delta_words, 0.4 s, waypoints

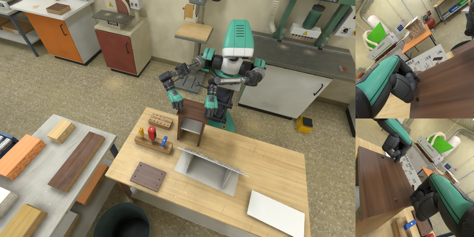R 41 873 730, 16 94 -30, 48 -34 -81, 0, tips 21 44 80, 17 51 125, 6 44 74, -10 40 66, -22 39 60. L 197 874 676, -7 94 -33, 16 34 93, 0, tips 21 -44 80, 17 -46 124, 6 -44 75, -10 -40 66, -22 -39 60. Base. Camera 1209, 2 80 60, 100 -3 0

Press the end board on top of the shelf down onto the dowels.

R left 1 down 28 near 10 tipaway 2t500500500i501495498m500500500r500500500l500500500 L left 3 down 27 near 8 tipaway 2 tipright 1t501499500i499497501m500500500r500500500l500500500 B500500500
